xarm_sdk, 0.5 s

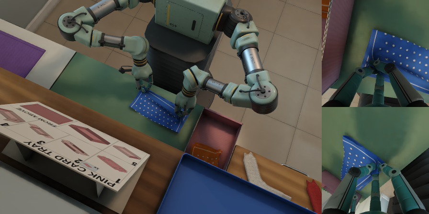R 370 -56 21, 32 27 -91, -95 12 -30, 0, tips 0 -8 148, 4 5 148, -5 3 148. L 418 155 22, 38 2 -92, 67 -70 26, 14, tips 0 -10 141, -19 -7 136, -6 14 142. Base. Camera 877 241 1191, -36 -15 -92, -44 90 3
right.set_servo_cartesian([370.4, -56.4, 20.7, -161.7, 17.0, -91.6])
right.set_gripper_position(0)
right.move_thumb(0.0, -7.9, 148.2)
right.move_index(4.3, 4.8, 147.5)
right.move_middle(-5.5, 3.4, 148.3)
left.set_servo_cartesian([418.5, 154.6, 22.1, 164.4, -16.2, 48.0])
left.set_gripper_position(84)
left.move_thumb(0.0, -9.7, 141.1)
left.move_index(-19.4, -6.9, 136.3)
left.move_middle(-5.6, 13.6, 141.9)
base.move(0.0, 0.0, 0.0)

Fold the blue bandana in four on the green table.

right.set_servo_cartesian([369.8, -55.7, 25.1, -163.6, 14.3, -93.1])
right.set_gripper_position(178)
right.move_thumb(0.0, -23.6, 146.0)
right.move_index(21.8, 12.3, 146.3)
right.move_middle(-20.9, 11.8, 145.9)
left.set_servo_cartesian([415.4, 155.7, 25.4, 166.2, -15.3, 47.4])
left.set_gripper_position(195)
left.move_thumb(0.0, 26.9, 147.1)
left.move_index(23.7, -13.5, 146.4)
left.move_middle(-22.3, -13.0, 146.5)
base.move(0.0, -0.1, 0.0)
